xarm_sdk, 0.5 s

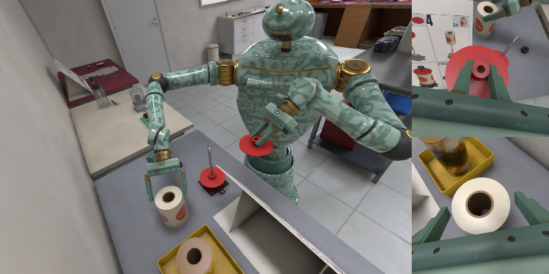R 631 -318 893, 63 35 -69, 48 -88 0, 110. L 433 -50 1034, 49 -59 -65, -77 -64 0, 27. Base. Camera 938 -4 1457, -71 -32 -63, -34 94 -10
right.set_servo_cartesian([631.3, -317.6, 893.3, -179.7, -46.1, 28.5])
right.set_gripper_position(850)
left.set_servo_cartesian([433.3, -50.3, 1033.6, -179.8, -49.8, -50.3])
left.set_gripper_position(209)
base.move(0.0, 0.0, 0.0)

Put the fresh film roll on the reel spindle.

right.set_servo_cartesian([642.9, -310.7, 856.8, -179.7, -46.1, 28.6])
left.set_servo_cartesian([433.1, -50.2, 1033.9, -179.8, -49.9, -50.3])
left.set_gripper_position(132)
base.move(0.0, -0.2, 0.0)
